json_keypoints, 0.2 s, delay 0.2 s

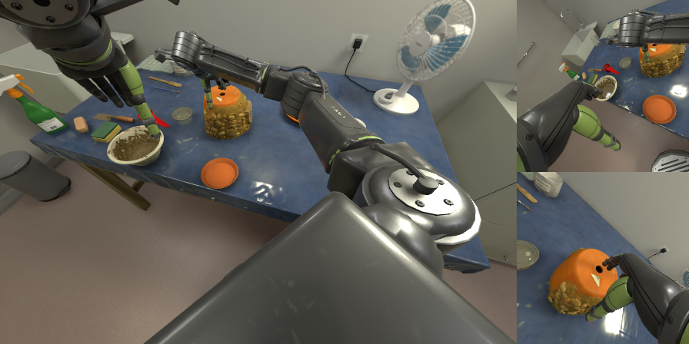R 647 -284 979, 4 -6 -100, 62 -78 7, 96, tips 15 -11 123, 24 105 124, 6 103 125, -10 40 66, -22 39 60. L 422 -42 1149, 0 0 -100, -100 0 0, 96, tips 15 12 123, 21 -106 124, 4 -106 125, -13 -107 122, -28 -104 102. Camera 81 -45 1355, 45 -34 -82, -60 -80 0
{"right": {"points": [641.7, -276.9, 1098.7, 610.9, -238.8, 974.7, 682.5, -329.7, 983.3], "thumb": [14.7, -10.9, 123.4], "index": [23.5, 104.9, 124.3], "middle": [6.2, 102.5, 125.3], "ring": [-10.0, 40.4, 66.0], "little": [-21.7, 39.0, 59.6]}, "left": {"points": [421.9, -42.6, 1268.6, 363.7, -42.4, 1148.7, 479.7, -42.3, 1148.6], "thumb": [15.0, 12.0, 123.1], "index": [21.1, -105.6, 124.2], "middle": [4.0, -106.2, 125.3], "ring": [-12.6, -106.9, 121.5], "little": [-28.2, -104.4, 102.2]}}

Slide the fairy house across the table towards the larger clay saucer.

{"right": {"points": [659.2, -284.9, 1097.4, 623.5, -260.6, 974.5, 704.4, -320.7, 980.7], "thumb": [14.6, -3.4, 124.7], "index": [23.5, 92.6, 125.1], "middle": [6.2, 92.3, 125.2], "ring": [-10.0, 40.5, 66.1], "little": [-21.5, 38.9, 59.5]}}
